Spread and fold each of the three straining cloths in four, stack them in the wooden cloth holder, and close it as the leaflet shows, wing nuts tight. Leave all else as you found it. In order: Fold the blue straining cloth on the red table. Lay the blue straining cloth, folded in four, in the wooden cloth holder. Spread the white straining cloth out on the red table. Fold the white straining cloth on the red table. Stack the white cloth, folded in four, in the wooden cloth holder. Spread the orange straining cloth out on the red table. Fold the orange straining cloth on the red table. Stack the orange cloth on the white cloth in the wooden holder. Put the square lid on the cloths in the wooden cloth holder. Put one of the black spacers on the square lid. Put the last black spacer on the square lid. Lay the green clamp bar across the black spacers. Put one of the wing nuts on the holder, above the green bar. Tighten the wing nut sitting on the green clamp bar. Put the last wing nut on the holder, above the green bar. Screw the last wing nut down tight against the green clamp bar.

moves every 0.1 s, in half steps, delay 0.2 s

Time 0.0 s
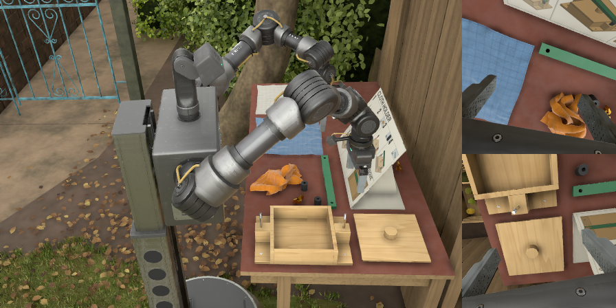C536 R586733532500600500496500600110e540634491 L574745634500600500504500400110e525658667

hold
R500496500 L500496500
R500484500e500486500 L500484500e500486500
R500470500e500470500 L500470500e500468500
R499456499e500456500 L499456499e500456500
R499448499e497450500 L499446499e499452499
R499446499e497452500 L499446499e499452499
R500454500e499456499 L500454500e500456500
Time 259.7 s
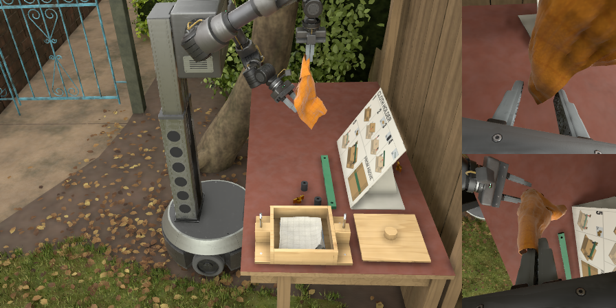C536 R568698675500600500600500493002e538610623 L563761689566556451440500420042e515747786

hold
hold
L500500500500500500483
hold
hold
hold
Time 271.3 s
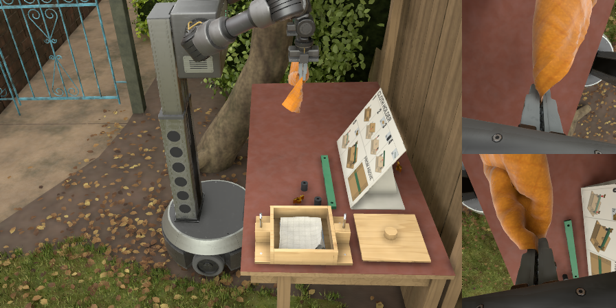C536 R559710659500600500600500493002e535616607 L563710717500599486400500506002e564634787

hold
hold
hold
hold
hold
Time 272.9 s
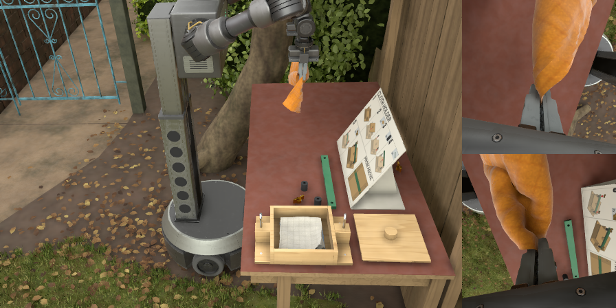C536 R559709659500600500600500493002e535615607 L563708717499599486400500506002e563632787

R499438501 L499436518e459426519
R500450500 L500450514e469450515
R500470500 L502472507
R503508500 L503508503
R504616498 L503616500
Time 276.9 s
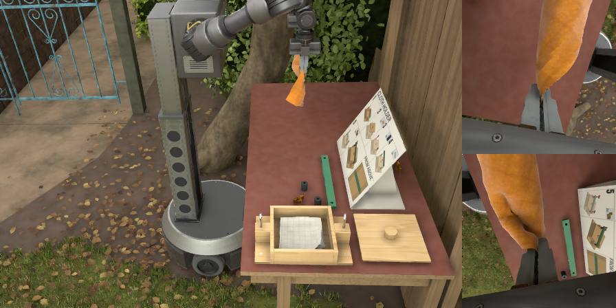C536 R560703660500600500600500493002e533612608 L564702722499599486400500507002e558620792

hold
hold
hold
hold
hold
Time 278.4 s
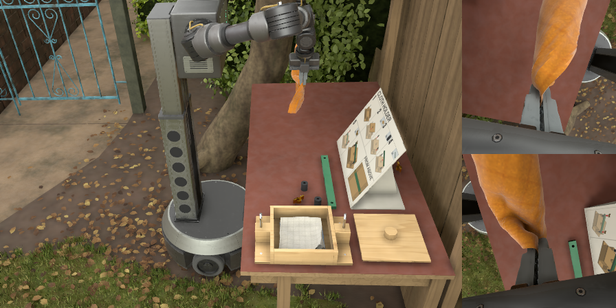C536 R560717662501598522600500493002e534627594 L564700719499599488400500506002e557618788

R502554527525500497500 L500488489504502501500
R502552532524500498500 L500488489
R502550535524500498500 L498490490503500500500
R502548541524500498500 L500490492504500498500e490480479
R503546544524500498500 L498492493506500500500e487474476
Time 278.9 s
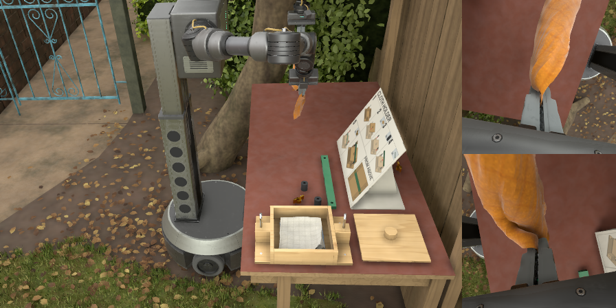C536 R561731668503590544600500493002e534645586 L564697716499600492400500507002e556615783

R503540544521500498500 L498492490e485476478
R501538545521500498500 L498494490503500500500e487480479
R503536549521498498500 L500492492504500498500e491484480
R503532552521498498500 L500494494504500498500
R503530555518500498500 L500496494506500500500
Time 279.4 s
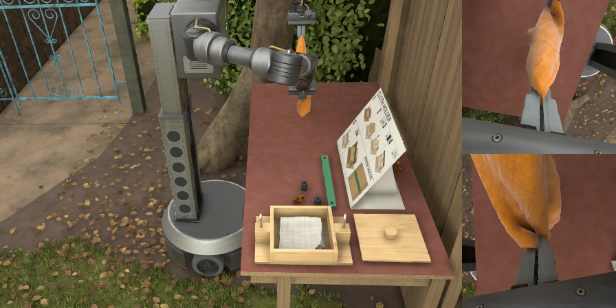C536 R561743679504579561600500493002e535662585 L564695714499600495400500507002e553610777

R503528552517502500500 L500496494
R503522547514500500500e513536524 L500496494503502500500
R501514534510500498500 L498498496503502500500
R500506517 L499498499
R499502504
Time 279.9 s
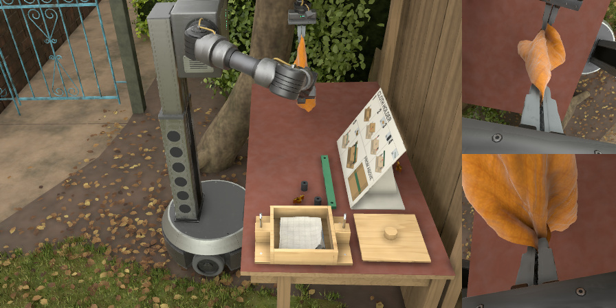C536 R562750692505568573600500493002e538675590 L564694712500600499400500507002e552609772

hold
hold
hold
hold
hold
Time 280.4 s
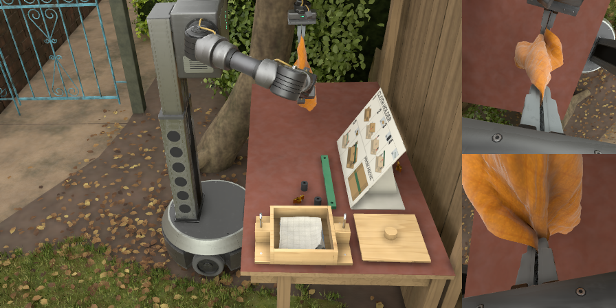C536 R562751695506567574600500493002e538676591 L564694712500600500400500507002e552608771

hold
hold
hold
hold
hold
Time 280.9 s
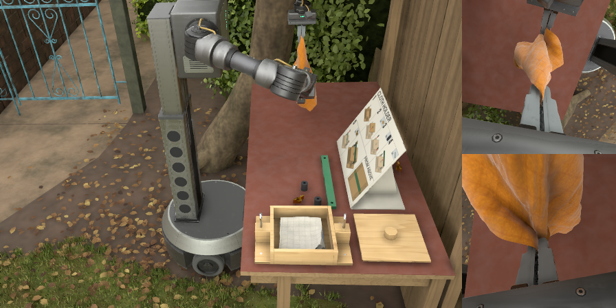C536 R562751695505567574600500493002e538676591 L564694712500600500400500507002e552608771

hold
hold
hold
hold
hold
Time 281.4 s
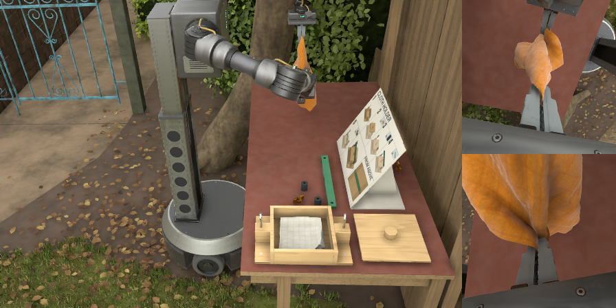C536 R562751695505567574600500493002e538676591 L564694712500600500400500507002e552608771

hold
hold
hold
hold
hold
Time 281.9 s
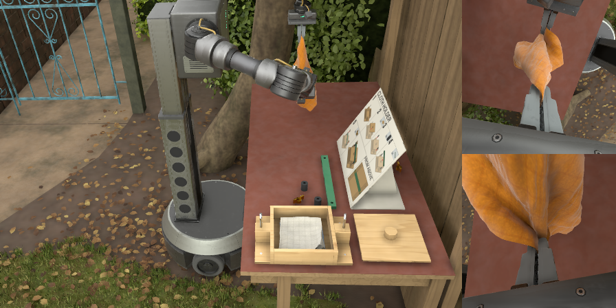C536 R562751695505567574600500493002e538676591 L564694712500600500400500507002e552608771

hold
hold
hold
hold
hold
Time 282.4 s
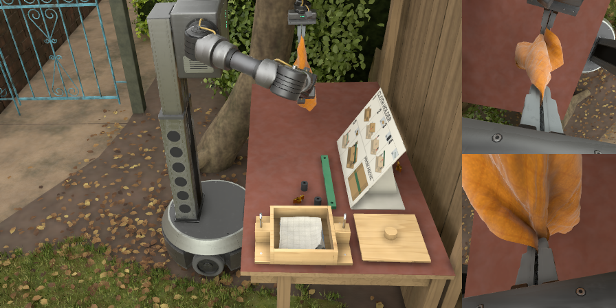C536 R562751695505567574600500493002e538676591 L564694712500600500400500507002e552608771

R500500500500500500518
hold
hold
R499500501
R499500501500500500520
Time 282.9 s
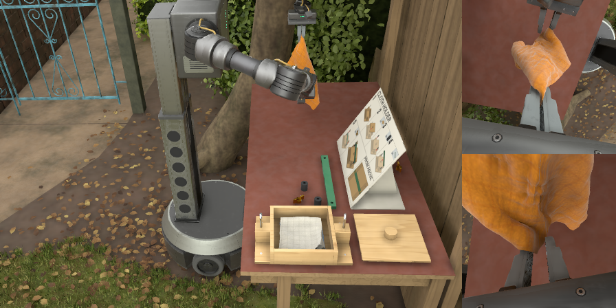C536 R563751694506567574600500493020e538676591 L564694712500600500400500507002e552608771

hold
hold
hold
R500500500500500500505
hold
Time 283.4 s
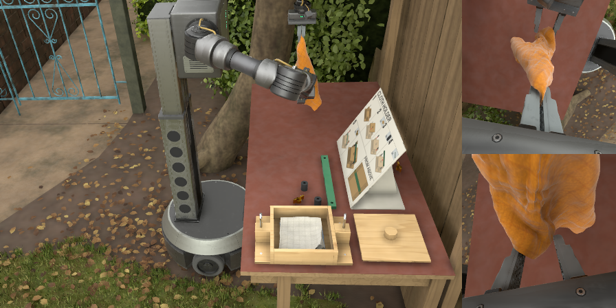C536 R562751695505567574600500493040e538676591 L564694712500600500400500507002e552608771

hold
hold
hold
hold
R497498500
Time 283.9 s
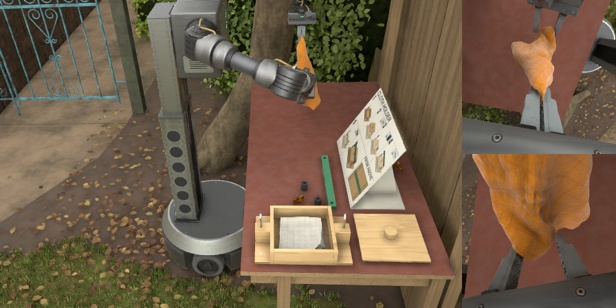C536 R562751695505567574600500493045e538676591 L564694712500600500400500507002e552608771

R496496502
hold
hold
hold
hold
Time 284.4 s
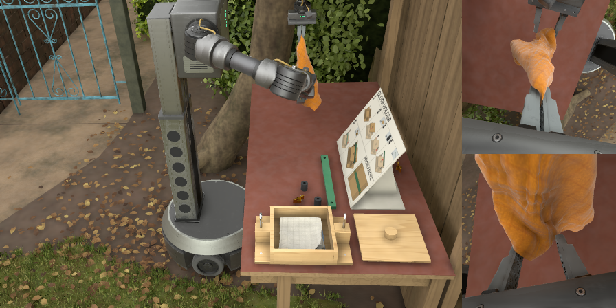C536 R562751695505567574600500493045e538676590 L564694712500600500400500507002e552608771

hold
hold
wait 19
R497492489501500501504
R497480475503500500511
R496468460506500500500
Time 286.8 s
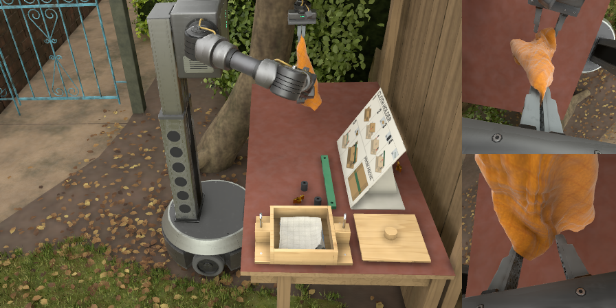C536 R562751695505567574600500493045e538676590 L564694712500600500400500507002e552608771

R497462451508500500518
R496458446513500498500
R497456445516500498509
R499456443521498498500
R503454442525498499510
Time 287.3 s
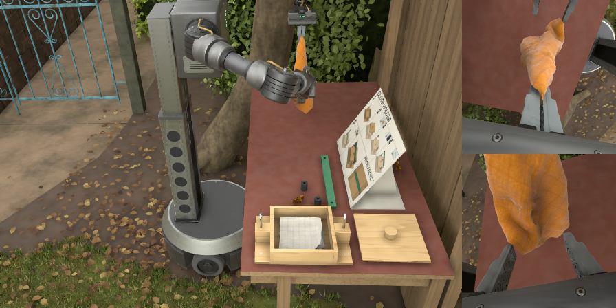C536 R561742683506561579600500493072e530672580 L564694712500600500400500507002e552608771

R504456443531500499500
R506454448534500499508
R505456455535500498500
R506460464534500496508
R506462473535500498500
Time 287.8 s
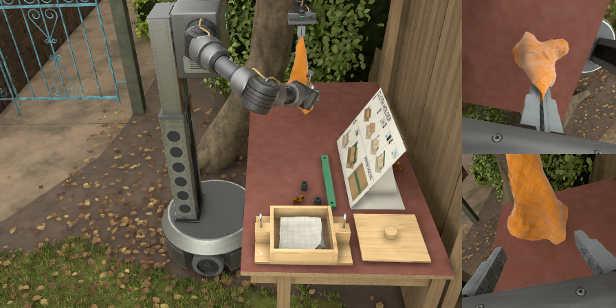C536 R562730669506539592600500493092e514673567 L564694712500600500400500507002e552608771

R508462477535500498507
R508464480535500498500e486526498
R508468483534500499503
R507476490528500499500
R506482497521500498500
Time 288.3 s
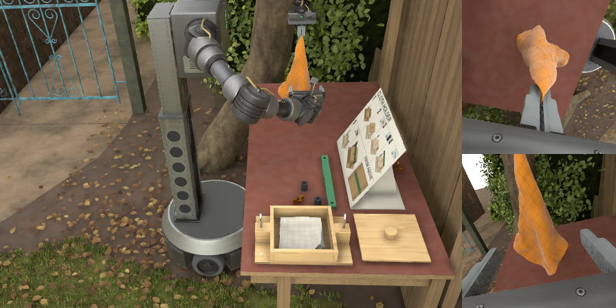C536 R564720662507509599600500493110e506679564 L564694712500600500400500507002e552608771

hold
hold
R499500501
hold
hold
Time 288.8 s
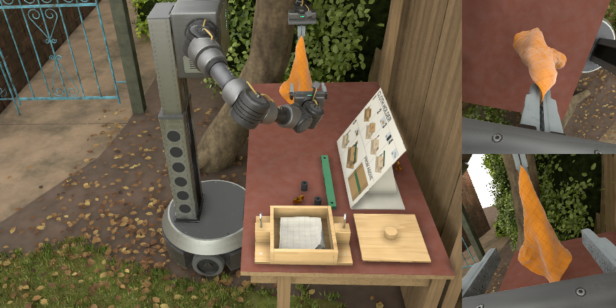C536 R565717661507497600600500493110e505684565 L564694712500600500400500507002e552608771

hold
hold
hold
hold
hold
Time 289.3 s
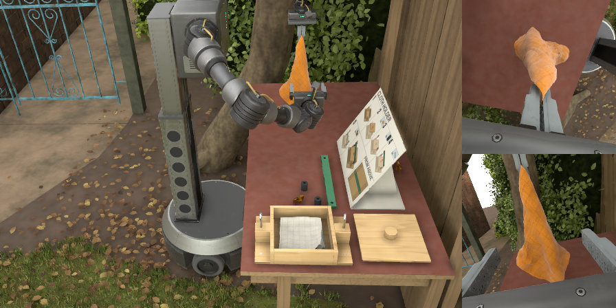C536 R564717661507497600600500493110e505684565 L564694712500600500400500507002e552608771

hold
hold
hold
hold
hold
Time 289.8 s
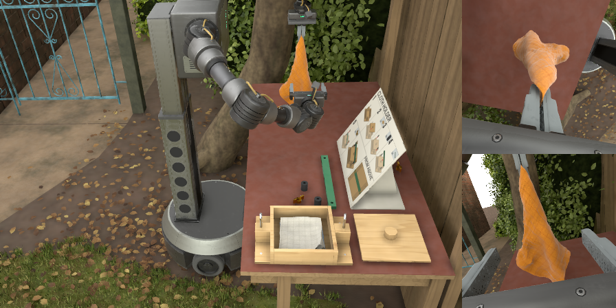C536 R564717661507497600600500493110e505684565 L564694712500600500400500507002e552608771

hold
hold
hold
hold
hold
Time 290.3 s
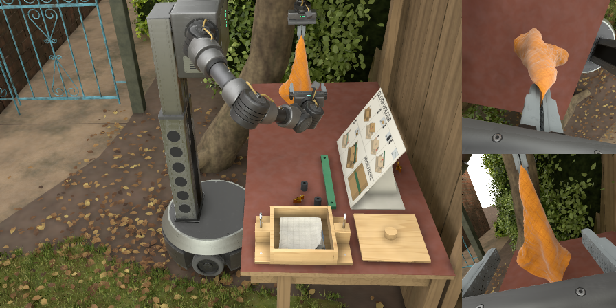C536 R564717661507497600600500493110e505684565 L564694712500600500400500507002e552608771

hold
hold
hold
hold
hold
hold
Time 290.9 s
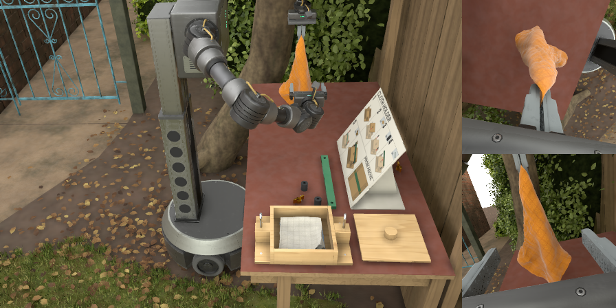C536 R564717661507497600600500493110e505684565 L564694712500600500400500507002e552608771

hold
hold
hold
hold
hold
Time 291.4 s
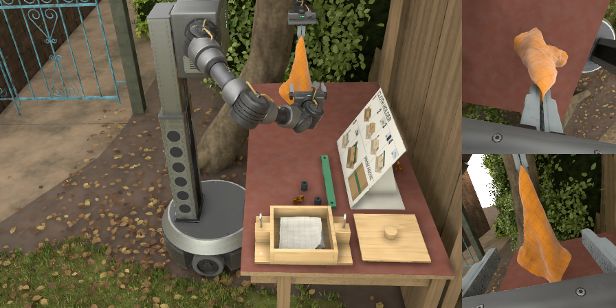C536 R564717661507497600600500493110e505684565 L564694712500600500400500507002e552608771

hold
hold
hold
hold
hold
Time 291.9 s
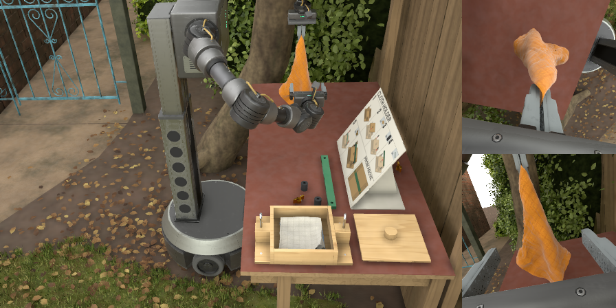C536 R564717661507497600600500493110e505684565 L564694712500600500400500507002e552608771

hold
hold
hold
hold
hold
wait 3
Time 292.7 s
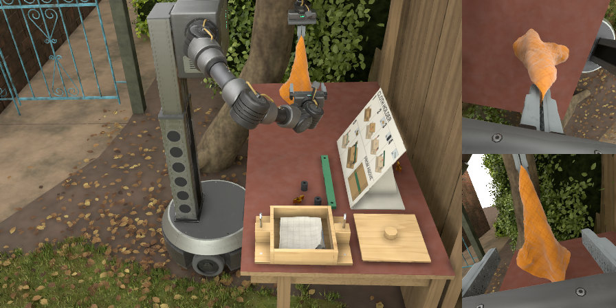C536 R564717661507497600600500493110e505684565 L564694712500600500400500507002e552608771

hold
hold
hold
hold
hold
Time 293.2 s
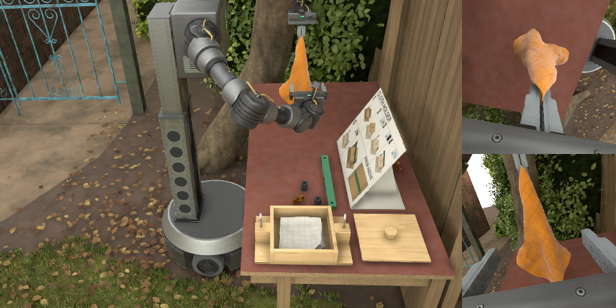C536 R564717661507497600600500493110e505684565 L564694712500600500400500507002e552608771

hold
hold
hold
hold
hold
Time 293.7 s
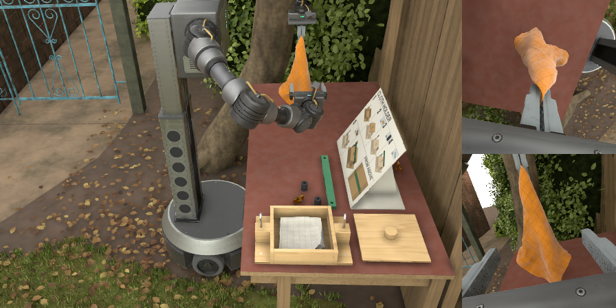C536 R564717661507497600600500493110e505684565 L564694712500600500400500507002e552608771

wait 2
L500508500500506500500
L501518501500514500500
L501528501500522500500
L500532503500526500500
L500536503500528500500
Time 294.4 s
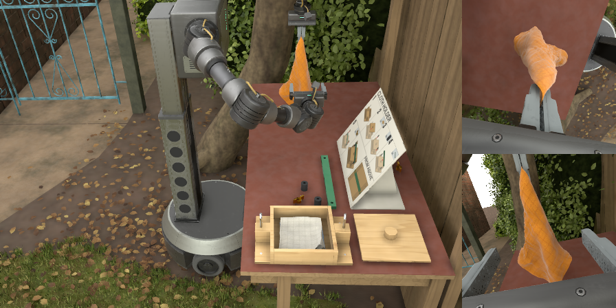C536 R564717661507497600600500493110e505684565 L564695712500600500401500512002e553609771

L501534501500530500500
L501528501500530500500
L500522500500530500500
L499514501499530499500
L501508501499530499500
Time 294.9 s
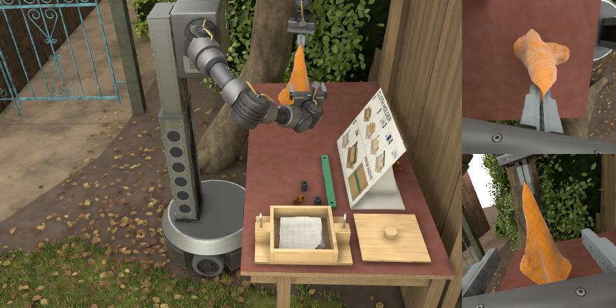C536 R564717661507497600600500493110e505684565 L564704712500600501407500536002e555614770

L503504503500530500500e496494499
L501504501500528500500
L500504500500528500500
L500504500500530500500
L501502501500530500500
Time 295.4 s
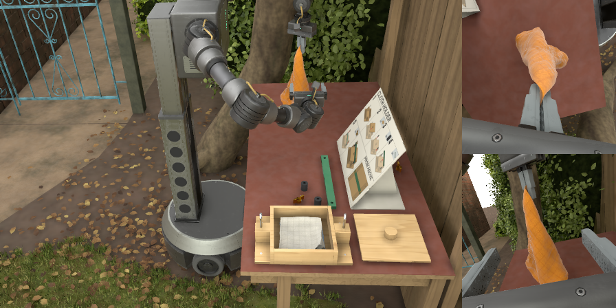C536 R564717661507497600600500493110e505684564 L565706712500600500419500559002e555614770

L501502501500530500500
L500502503500530500500
L500502503500530500500
L501502501500528500500
L501502501500528500500
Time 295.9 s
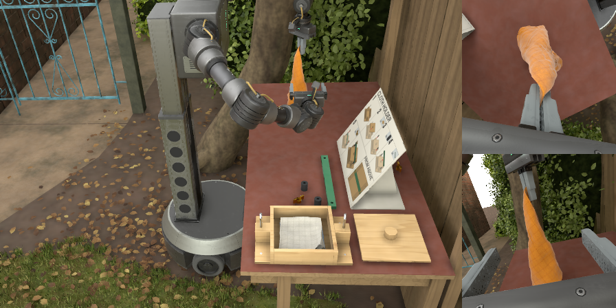C536 R564717661507497600600500493110e505684564 L565707713500600500438500579002e555613770

L501502501500530500500e496492496
L501500501500530500500
L500500500500530500500
L501500501500530500500
L501500501500530500500
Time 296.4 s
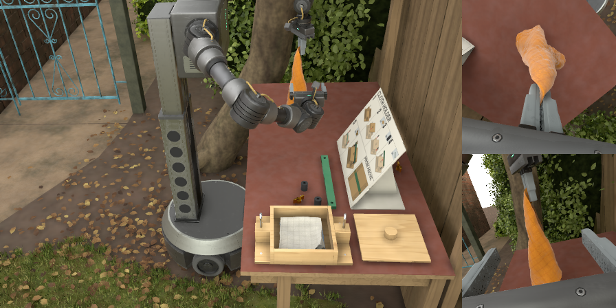C536 R564717661507497600600500493110e505684565 L565708713500600500461500592002e554612769

L501500501500530500500
L500500500500528500500
L500500500500528500500
L501500499500530500500
L503500500500530500500
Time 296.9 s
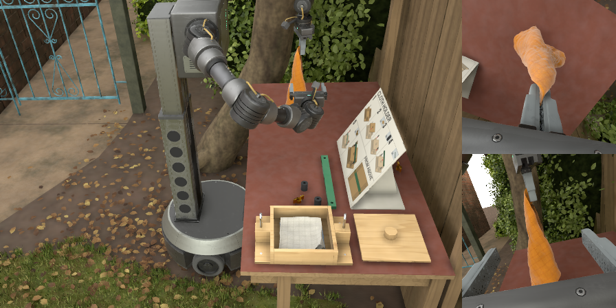C536 R564717661507497600600500493110e505684565 L565708713500600500486500599002e554611769

L501500501500530500500
L501500501500530500500e494492497
L500500500500530500500
L500498500500528500500
L500498500500528500500
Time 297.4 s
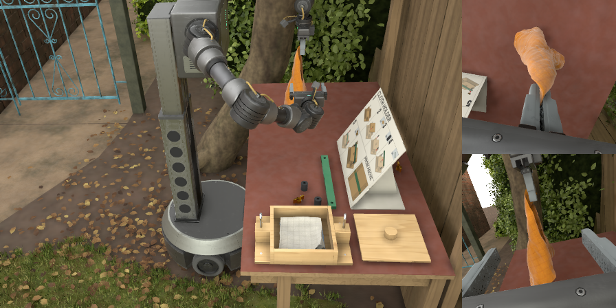C536 R564717661507497600600500493110e505684565 L566708713500600500513500599002e553610768

L501500501500528500500
L501500501500524500500
L500500500499516501500
L500500500500508500500
L500500500
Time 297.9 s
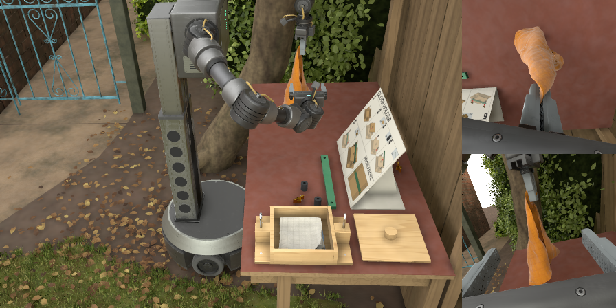C536 R564717661507497600600500493110e505684565 L566708713500600501537499593002e552609768

L500498500500502500500
hold
hold
hold
hold
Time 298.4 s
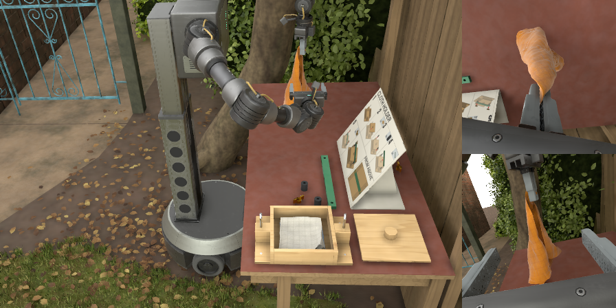C536 R564717661507497600600500493110e505684565 L566708713500600500541500591002e552609768

hold
hold
hold
hold
hold
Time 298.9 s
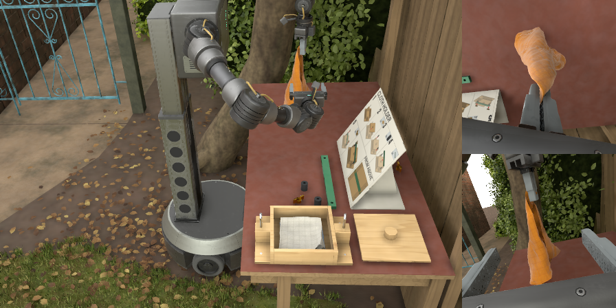C536 R564717661507497600600500493110e505684565 L566708713500600500541500591002e552609768

hold
hold
hold
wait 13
Le510514507
Le517526511
